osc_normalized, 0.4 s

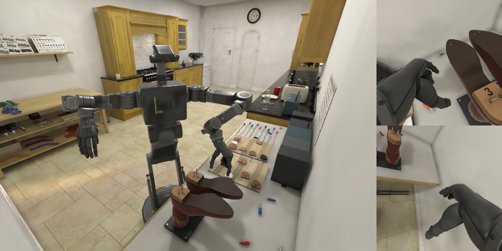R 299 -398 327, 0 0 -100, 100 1 0, 96, tips 15 -12 123, 21 106 124, 4 106 125, -13 107 122, -28 104 102. L 525 146 219, 22 -33 -92, -85 -53 -1, 51, tips 15 -2 125, 15 -92 126, 6 -43 73, -10 -40 65, -22 -40 57. Base. Camera 1094 -216 778, -85 30 -44, 34 94 0

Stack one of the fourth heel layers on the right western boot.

[0.002, -0.002, -0.002, 0.000, 0.000, 0.000, -1.00, 0.000, 0.000, 0.000, 0.000, 0.000, 0.000, 0.000, 0.000, 0.000, 0.000, 0.000, 0.000, 0.000, 0.000, 0.000, 0.010, 0.608, -0.386, 0.081, 0.044, -0.002, -0.06, 0.000, 0.000, 0.000, 0.000, 0.000, 0.000, 0.000, 0.000, 0.000, 0.000, 0.000, 0.006, -0.002, 0.000, 0.009, 0.000, 0.000, 0.000]
